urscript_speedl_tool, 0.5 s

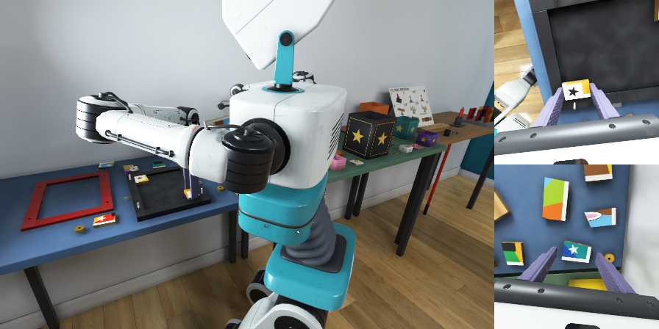R -37 463 1260, 0 100 0, -28 0 96, 88. L -179 470 799, 0 100 0, -47 0 88, 57. Base. Camera 1323, 1 42 91, 100 -3 0

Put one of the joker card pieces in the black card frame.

speedl(in_tool([0.000, 0.001, 0.017, 0.00, 0.00, 0.02]), a=5) # right
rq_move(100) # right
speedl(in_tool([-0.002, 0.000, 0.002, 0.00, 0.00, 0.00]), a=5) # left
rq_move(121) # left
set_base([0.000, 0.000, 0.000])
